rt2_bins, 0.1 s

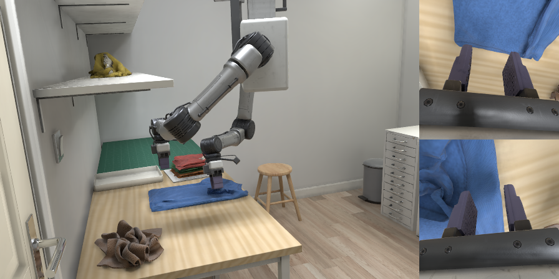R 215 127 64, -11 32 -94, -30 89 33, 38. L 450 62 147, 0 0 -100, -33 94 0, 43. Base. Camera 120 1513 576, 8 -97 -22, -100 -7 -6

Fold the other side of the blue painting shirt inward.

0 131 121 122 128 128 128 151 128 128 128 128 128 128 138 128 128 128
